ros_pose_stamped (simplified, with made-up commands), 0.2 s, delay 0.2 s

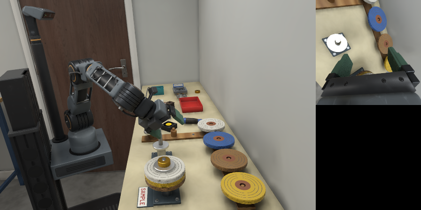R 341 -476 177, 69 8 -72, 66 -49 58, 93. Base. Camera 55 -1161 535, 32 88 -35, 93 -37 -8
pose: {position: {x: 0.3406, y: -0.4755, z: 0.1765}, orientation: {x: 0.792, y: 0.482, z: 0.339, w: 0.157}}
gripper: {position: 0.0926}
base: {forward: 0.0000, left: 0.0000, turn_left: 0.000}

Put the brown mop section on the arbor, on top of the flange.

pose: {position: {x: 0.4046, y: -0.5053, z: 0.1476}, orientation: {x: 0.749, y: 0.487, z: 0.330, w: 0.305}}
base: {forward: 0.0002, left: 0.0000, turn_left: 0.000}
